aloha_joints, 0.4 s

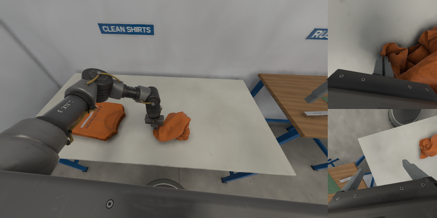R joints -13 134 15 110 -69 39 129, 407 -485 451, 0 0 -100, 0 100 0, 110. L joints 79 8 -117 82 -60 -7 -18, 503 97 19, 0 0 -100, -3 -100 0, 3. Torso joints 823. Base. Head 5 52. Camera 124 6 712, 61 5 -79, 9 -100 0
[1.380, 0.146, -2.045, 1.424, -1.050, -0.121, -0.306, 0.03, -0.229, 2.345, 0.260, 1.928, -1.210, 0.674, 2.252, 1.00, 0.823, 0.000, 0.000, 0.000, 0.087, 0.908]

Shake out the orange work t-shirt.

[1.374, 0.145, -2.047, 1.420, -1.049, -0.126, -0.309, 0.03, -0.230, 2.343, 0.260, 1.933, -1.207, 0.669, 2.257, 1.00, 0.849, 0.000, 0.000, 0.000, 0.086, 0.907]
